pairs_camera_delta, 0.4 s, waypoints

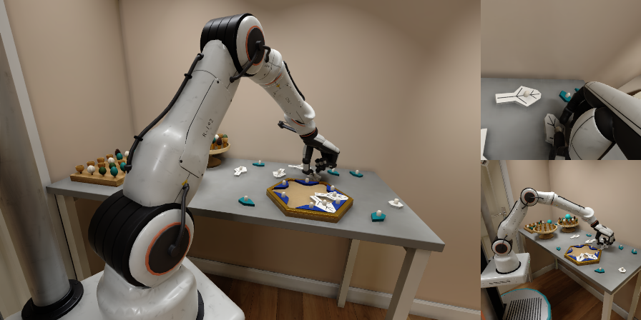R 310 59 929, 0 94 33, 88 -16 45, 7, tips 24 46 155, 25 87 157, 8 61 105, -14 57 94, -31 55 84. Base. Camera 361, 3 -95 -32

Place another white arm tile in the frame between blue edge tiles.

position x=-1 y=+13 z=+4 grip=-7 thumb thumb_x=+0 thumb_y=+7 thumb_z=-1 index index_x=+0 index_y=-8 index_z=+0 middle middle_x=+0 middle_y=+0 middle_z=+0 ring ring_x=+0 ring_y=+0 ring_z=+0 little little_x=+0 little_y=+0 little_z=+0 | base forward=+0 left=+0 turn_left=+0.0
